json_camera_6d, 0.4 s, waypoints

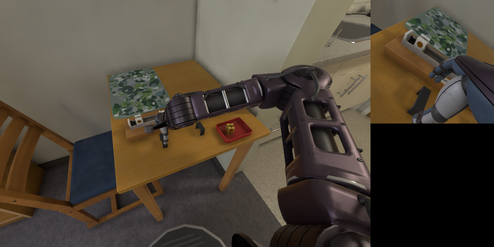R -81 36 505, -16 72 68, -38 -68 63, 63, tips 12 1 105, 20 77 105, 5 77 105, -8 34 56, -18 33 50. Base. Head -15 47. Camera 1205, 0 -68 -73
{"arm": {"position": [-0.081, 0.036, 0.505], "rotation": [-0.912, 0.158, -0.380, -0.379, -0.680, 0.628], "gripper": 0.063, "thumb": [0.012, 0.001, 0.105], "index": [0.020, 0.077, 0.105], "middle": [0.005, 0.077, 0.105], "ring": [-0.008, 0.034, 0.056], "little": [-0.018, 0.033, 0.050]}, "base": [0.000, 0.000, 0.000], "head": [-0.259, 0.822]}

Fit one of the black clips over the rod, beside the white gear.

{"arm": {"position": [-0.081, 0.054, 0.524], "rotation": [-0.908, 0.163, -0.386, -0.387, -0.677, 0.626], "gripper": 0.049, "thumb": [0.013, 0.008, 0.105], "index": [0.020, 0.068, 0.105], "middle": [0.005, 0.069, 0.105], "ring": [-0.008, 0.034, 0.056], "little": [-0.018, 0.033, 0.050]}, "base": [0.000, 0.000, 0.000], "head": [-0.259, 0.822]}
